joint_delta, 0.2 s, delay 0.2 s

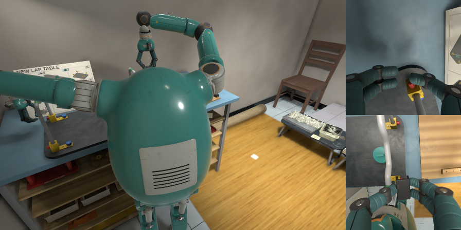R joints 119 45 -66 100 -66 100 -21, 385 -19 1148, 1 1 -100, 28 -96 -1, 18, tips 0 -18 144, 12 17 146, -12 17 146. L joints 73 97 -87 64 -52 72 -34, 410 617 906, 7 -22 -97, 98 -14 10, 18, tips 0 18 129, 12 -17 131, -12 -17 131. Torso joints 467. Base. Camera -604 87 1466, 82 -20 -54, -25 -97 -1

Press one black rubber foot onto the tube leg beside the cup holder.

R506483509566518475583485t500529484i500475489m500478490 L500500500500500500500500t500500500i500500500m500501500 B500500500
